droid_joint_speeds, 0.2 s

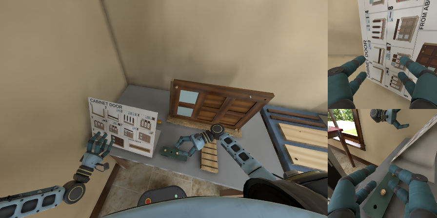R joints -9 33 -11 95 100 -83 -9, 324 -130 865, -14 92 -36, 99 16 1, 24, tips 19 -20 131, 19 20 131, -19 20 131, -19 -20 131. L joints 51 75 -121 115 89 65 -32, 411 247 936, 92 -38 0, 0 0 -100, 66, tips 18 41 131, 19 -41 131, -19 -41 131, -19 41 131. Torso joints 768. Base. Camera 128 -11 1463, 63 -10 -77, -16 -99 0

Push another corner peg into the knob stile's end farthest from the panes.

[0.02, -0.05, -0.03, -0.13, -0.01, 0.03, -0.06, 0.78, 0.000, 0.000, 0.000, 0.000, 0.000, 0.000, 0.000, 0.000, 0.000, 0.000, 0.000, 0.000, 0.00, 0.00, 0.00, 0.00, 0.00, 0.00, 0.00, 0.41, 0.000, 0.000, 0.000, 0.000, 0.000, 0.000, 0.000, 0.000, 0.000, 0.000, 0.000, 0.000, 0.000, 0.000, 0.000, 0.00]
